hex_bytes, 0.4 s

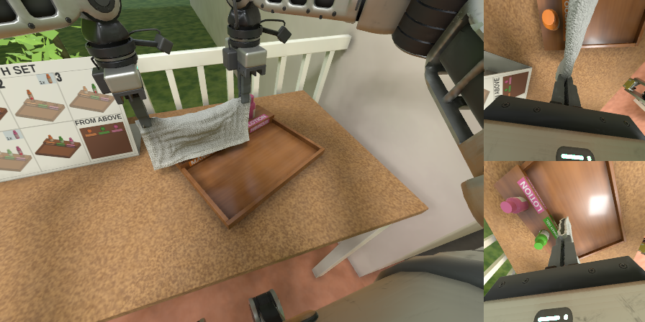R 5 249 448, 0 100 0, 42 0 -91, 4. L -211 247 346, 0 100 0, 43 0 -90, 4. Base. Head -19 48. Camera 435, 0 74 67, 100 0 0

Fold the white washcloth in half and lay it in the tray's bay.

BAC65A84680281159FF5CBCB89084D8068165B0F62800800800800800
